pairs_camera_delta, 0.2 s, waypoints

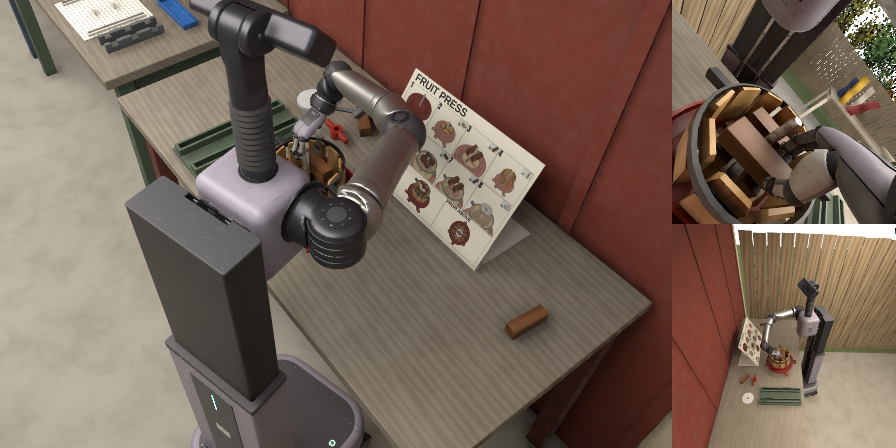R -65 -168 1572, 0 68 73, -79 44 -42, 25, tips 13 20 104, 19 57 105, 5 57 105, -8 37 47. Base. Camera 1245, 0 -64 -77

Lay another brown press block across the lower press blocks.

position x=+0 y=+7 z=+8 rotation rx=+0.1 ry=+0.0 rz=+0.0 grip=-15 thumb thumb_x=+2 thumb_y=+21 thumb_z=-7 index index_x=-1 index_y=-12 index_z=-4 middle middle_x=-1 middle_y=-10 middle_z=-4 ring ring_x=+0 ring_y=+0 ring_z=+0 | base forward=+0 left=+0 turn_left=+0.0
